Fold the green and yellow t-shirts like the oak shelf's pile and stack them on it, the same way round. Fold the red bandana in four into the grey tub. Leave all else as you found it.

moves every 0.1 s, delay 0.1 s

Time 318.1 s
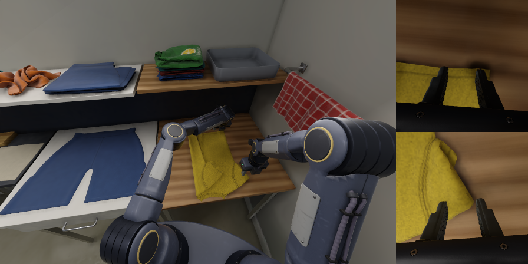C546 R563665338499600507599500513037e561544286 L535665420494589546599500513036e477602344 E514546

R503508499 L516512501501501500500
L506504500
hold
hold
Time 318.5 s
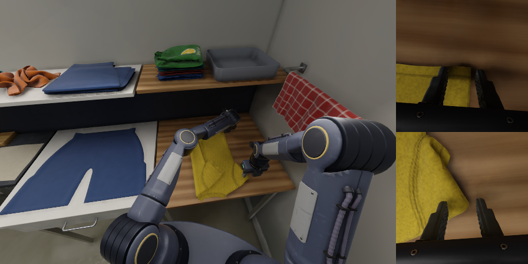C546 R565668338499600507599500512037e562545288 L542670420494588547599500512036e486607342 E514546

hold
hold
L498498499
hold
hold
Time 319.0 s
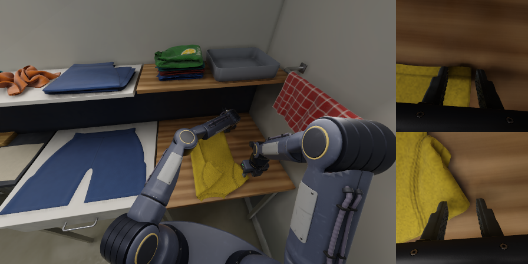C546 R565668338499600507599500512037e562545288 L542669421494588547599500512036e486607342 E514546

hold
R499500499 L500500499
R499504498 L501501500
R498508498 L502502500
R499508498 L502502500
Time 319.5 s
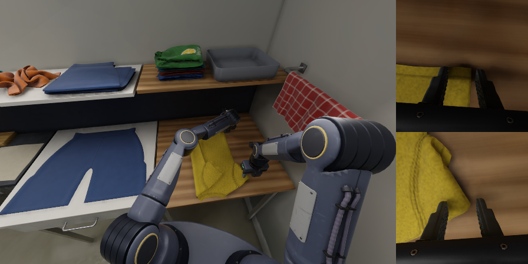C546 R565669338499600507599500512037e562546288 L542670421494588547599500512036e487607342 E514546

R499505499 L500502500
R499502499 L499503499
R499502499 L499503499
R500502498 L499503500
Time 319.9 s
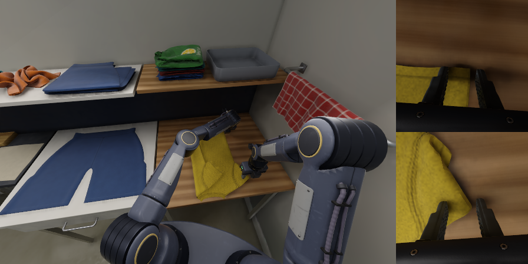C546 R564671337499600507599500512037e562547290 L542671421494588547599500512036e488609342 E514546

R500502498 L499502500
R500502499 L499502500
R500502499 L499502499
R500502499 L500502499
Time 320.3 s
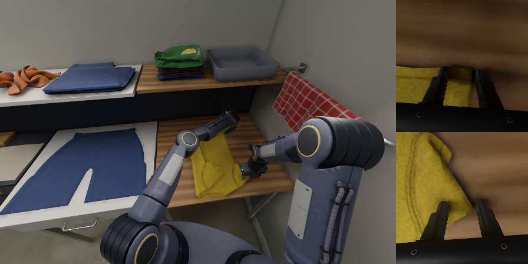C546 R564673337499600507599500512037e562547291 L542673421494588547599500512036e488610341 E514546

L500502499
R500502499 L500503499
R500502499
hold
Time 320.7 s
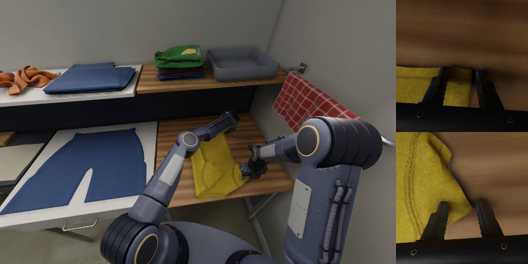C546 R564673337499600507599500512037e562548291 L542673422494588547599500512036e489610342 E514546

R499501499500500500494 L499502499500500499495
hold
R498501498500500500490 L498503499500500500491
L497503499
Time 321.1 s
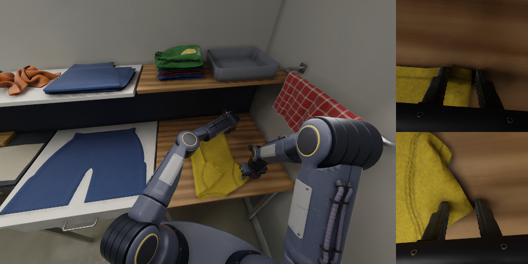C546 R564673337498600507599501512028e563548292 L542673422494588547599500512036e488610342 E514546

R498501498500500499496 L497502499499500500488
R498502499 L497502499499500499500
R498502499500500499495 L497503499500500499495
R497501499
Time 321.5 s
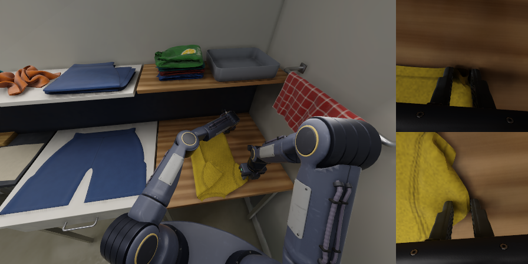C546 R564673337499600508599500512022e562548292 L542673422494588547599500512023e488610342 E514546

R498502498500500500496 L498502498500500500495
R498502498 L497502498
R498501498500500500496 L497503498499500500497
R497501498
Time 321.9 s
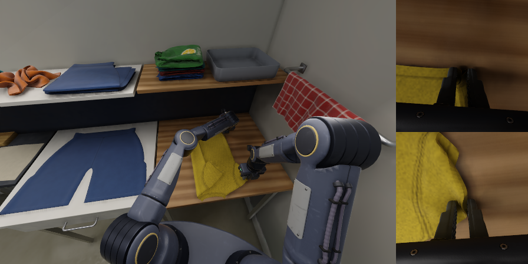C546 R563673337498600508599501512014e562548291 L541673422494588547599500512013e486609343 E514546

R498502499499500499497 L497502498500500500497
R497502499 L496503498
L497503499500500499495
R497501498 L497503499
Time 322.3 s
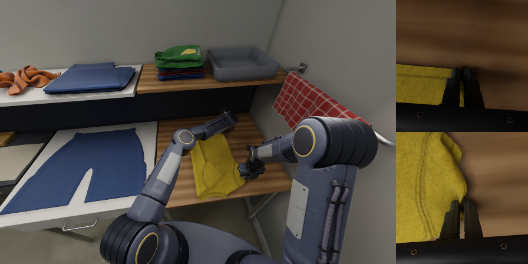C546 R562673337499600507599500512005e560548292 L540673421494588548599500512005e485608343 E514546

L497502499499500500500
R498502499
R499502499500500500495 L498503499
hold
R499501499
hold
